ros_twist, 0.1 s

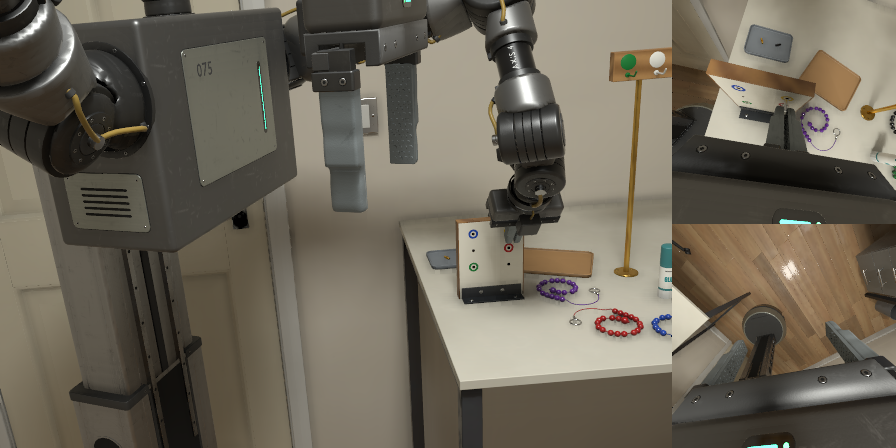R 454 -359 427, 0 0 -100, 0 -100 0, 110. L 460 332 128, -25 61 -75, 92 38 0, 3. Base. Camera 593 -773 536, -37 87 -32, 93 36 -8

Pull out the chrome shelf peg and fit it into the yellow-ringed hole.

right_twist: {linear: {x: 0.000, y: 0.000, z: 0.000}, angular: {x: 0.00, y: 0.00, z: 0.00}}
right_gripper: {position: 0.110}
left_twist: {linear: {x: -0.003, y: 0.011, z: -0.001}, angular: {x: 0.00, y: 0.00, z: 0.00}}
left_gripper: {position: 0.000}
cmd_vel: {linear: {x: 0.000, y: 0.000}, angular: {z: 0.00}}
